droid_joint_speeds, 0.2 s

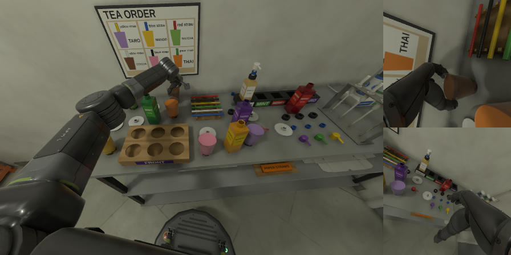R joints 22 107 15 107 104 -81 21, 383 -432 365, 0 0 -100, 100 0 0, 96, tips 15 -12 123, 21 106 124, 4 106 125, -13 107 122, -28 104 102. L joints 86 21 -77 49 47 -57 6, 748 241 100, 16 43 -89, -94 35 0, 72, tips 15 -4 124, 24 -90 125, 6 -91 125, -10 -40 66, -21 -39 59. Torso joints 246. Base. Head 10 45. Camera 113 13 531, 63 12 -76, 17 -98 -2

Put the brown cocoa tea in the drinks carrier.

[0.00, 0.00, 0.00, 0.00, 0.00, 0.00, 0.00, 0.00, 0.000, 0.000, 0.000, 0.000, 0.000, 0.000, 0.000, 0.000, 0.000, 0.000, 0.000, 0.000, 0.000, 0.000, 0.000, 0.00, 0.00, 0.00, 0.00, 0.00, 0.00, 0.00, 0.42, 0.004, -0.034, 0.000, -0.003, 0.021, 0.000, 0.000, 0.022, -0.003, 0.000, 0.000, -0.005, 0.002, 0.000, -0.007, 0.000, 0.000, 0.000, 0.00, 0.00, 0.00]
